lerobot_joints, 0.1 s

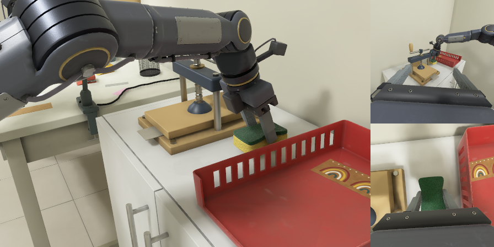R joints 4 63 27 50 126 -60 26, 722 -160 47, 35 0 -94, 0 -100 0, 51. L joints 25 9 -8 129 85 70 30, 426 198 210, 64 -76 -7, -76 -64 -1, 110. Torso joints 429. Camera 287 -719 396, 39 82 -42, 89 -46 -7
{"right_j1.pos": 4.4, "right_j2.pos": 62.6, "right_j3.pos": 27.4, "right_j4.pos": 50.3, "right_j5.pos": 126.0, "right_j6.pos": -60.0, "right_j7.pos": 25.9, "right_grip.pos": 47, "left_j1.pos": 25.2, "left_j2.pos": 9.1, "left_j3.pos": -7.7, "left_j4.pos": 129.2, "left_j5.pos": 85.0, "left_j6.pos": 70.2, "left_j7.pos": 30.1, "left_grip.pos": 100, "t1.pos": 429.2}

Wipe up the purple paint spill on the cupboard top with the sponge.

{"right_j1.pos": 4.3, "right_j2.pos": 64.9, "right_j3.pos": 27.3, "right_j4.pos": 47.6, "right_j5.pos": 125.7, "right_j6.pos": -59.7, "right_j7.pos": 25.0, "right_grip.pos": 45, "left_j1.pos": 25.3, "left_j2.pos": 9.1, "left_j3.pos": -7.7, "left_j4.pos": 129.2, "left_j5.pos": 84.9, "left_j6.pos": 70.2, "left_j7.pos": 30.1, "left_grip.pos": 100, "t1.pos": 429.3}
